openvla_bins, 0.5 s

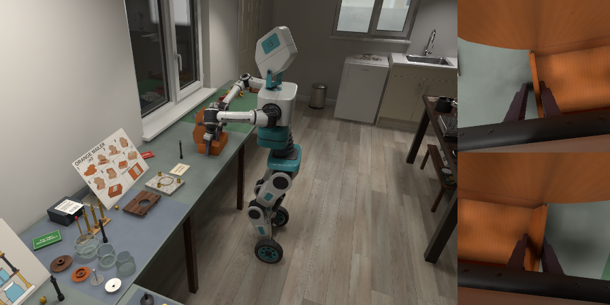R -76 -103 2221, -14 83 54, 31 -48 82, 28. L -144 2 2044, -15 82 54, 31 -48 82, 28. Base. Camera 1064, 1 -86 -51

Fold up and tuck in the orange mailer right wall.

128 117 122 128 128 128 55 129 117 125 127 129 126 56 128 128 128
